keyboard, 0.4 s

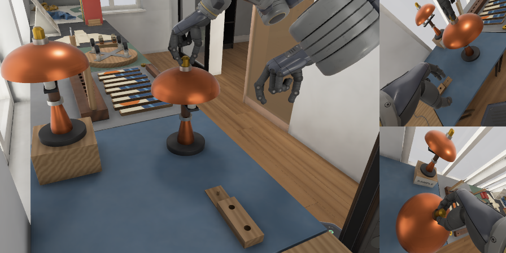R -10 272 840, -1 100 0, -99 -1 13, 16, tips 14 31 124, 24 61 125, 6 63 125, -10 41 59, -21 40 54. L 219 316 679, 0 100 0, 100 0 1, 55, tips 15 -12 124, 24 -82 126, 6 -82 126, -10 -40 66, -22 -39 59. Base. Camera 1348, 0 51 86, 100 0 0

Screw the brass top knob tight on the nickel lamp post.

R> a1 s1 e10 x15 thumb 1 7 -5 index -1 -3 -2 middle 0 -4 -3 ring 0 1 -2 little 0 1 -1
